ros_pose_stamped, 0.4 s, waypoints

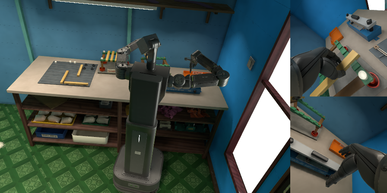R 451 -303 275, 0 0 -100, 100 0 0, 81, tips 13 -10 103, 18 89 104, 3 90 105, -11 90 102, -24 88 86. L 662 104 191, -1 0 -100, -29 96 0, 19, tips 13 -22 105, 18 -53 105, 3 -52 105, -10 -51 102, -23 -49 91. Base. Camera -1286 -170 1184, 80 11 -59, 20 -98 8
right_pose: {position: {x: 0.4515, y: -0.3025, z: 0.2750}, orientation: {x: -0.708, y: -0.707, z: 0.001, w: 0.001}}
right_gripper: {position: 0.0806}
right_thumb: {thumb_x: 0.0125, thumb_y: -0.0104, thumb_z: 0.1033}
right_index: {index_x: 0.0177, index_y: 0.0890, index_z: 0.1043}
right_middle: {middle_x: 0.0033, middle_y: 0.0896, middle_z: 0.1053}
right_ring: {ring_x: -0.0105, ring_y: 0.0899, ring_z: 0.1022}
right_little: {little_x: -0.0237, little_y: 0.0878, little_z: 0.0858}
left_pose: {position: {x: 0.6622, y: 0.1040, z: 0.1911}, orientation: {x: 0.147, y: -0.989, z: 0.001, w: 0.005}}
left_gripper: {position: 0.0187}
left_thumb: {thumb_x: 0.0127, thumb_y: -0.0215, thumb_z: 0.1049}
left_index: {index_x: 0.0176, index_y: -0.0534, index_z: 0.1050}
left_middle: {middle_x: 0.0029, middle_y: -0.0523, middle_z: 0.1050}
left_ring: {ring_x: -0.0104, ring_y: -0.0511, ring_z: 0.1021}
left_little: {little_x: -0.0232, little_y: -0.0489, little_z: 0.0914}
base: {forward: 0.0000, left: 0.0000, turn_left: 0.000}

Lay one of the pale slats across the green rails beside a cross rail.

right_pose: {position: {x: 0.4511, y: -0.3020, z: 0.2752}, orientation: {x: -0.708, y: -0.707, z: 0.001, w: 0.001}}
left_pose: {position: {x: 0.6686, y: 0.0942, z: 0.1678}, orientation: {x: 0.138, y: -0.990, z: 0.000, w: -0.001}}
left_gripper: {position: 0.0041}
left_thumb: {thumb_x: 0.0122, thumb_y: -0.0323, thumb_z: 0.1025}
left_index: {index_x: 0.0173, index_y: -0.0490, index_z: 0.1035}
left_middle: {middle_x: 0.0032, middle_y: -0.0485, middle_z: 0.1035}
left_ring: {ring_x: -0.0098, ring_y: -0.0482, ring_z: 0.1014}
